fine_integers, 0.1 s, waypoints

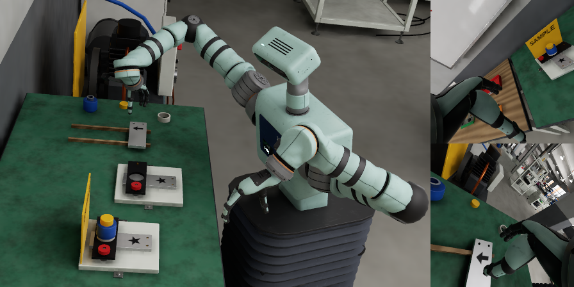R 398 -451 104, 0 1 -100, -77 -63 -1, 62, tips 13 2 104, 18 76 106, 4 77 105. L 437 398 292, 0 0 -100, -100 0 0, 81, tips 13 10 103, 18 -89 104, 3 -90 105. Base. Camera 1063 1372 1121, -41 -76 -50, -91 40 13
39790,-45113,10419,-28295,13437,50,6189,1266,200,10446,1815,7644,10578,369,7654,10540,43695,39809,29196,-22227,22195,-37,8060,1270,1033,10331,1783,-8905,10425,341,-8954,10524,0,0,0

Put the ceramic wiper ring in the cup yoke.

39671,-45564,9561,-28445,13323,-5,6264,1250,215,10449,1813,7662,10577,371,7668,10542,43784,39928,29119,-22236,22213,2,8060,1268,1033,10331,1784,-8905,10425,341,-8954,10524,-8,9,3
